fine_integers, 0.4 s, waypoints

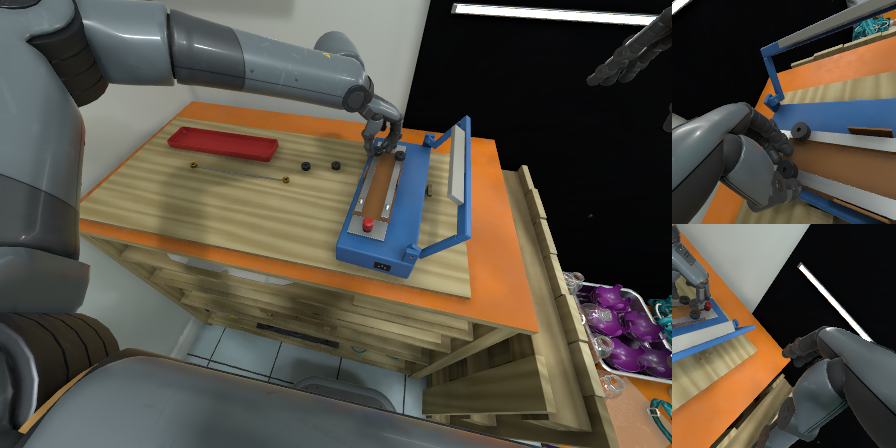R 522 -304 320, 0 0 -100, 97 26 0, 96, tips 17 -13 122, 29 106 123, 6 107 125, -18 107 121. L 635 12 112, 0 0 -100, -64 77 0, 27, tips 17 -25 123, 25 -69 125, 6 -69 125, -13 -40 66. Base. Camera 123 14 481, 59 12 -80, 19 -98 0
52203,-30369,32016,19131,24914,-52,9600,1689,-1277,12192,2906,10601,12348,560,10705,12460,-1798,10686,12106,63454,1229,11225,-10692,29540,38,2749,1660,-2483,12323,2549,-6868,12472,560,-6896,12479,-1309,-3999,6649,0,0,0

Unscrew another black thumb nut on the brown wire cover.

52225,-30308,32025,19230,24828,-96,9600,1682,-1267,12194,2905,10594,12350,560,10697,12462,-1797,10677,12109,63628,1473,11123,57,31427,3,2755,1646,-2470,12323,2528,-6952,12486,560,-6954,12411,-1321,-3998,6639,2,-2,-4
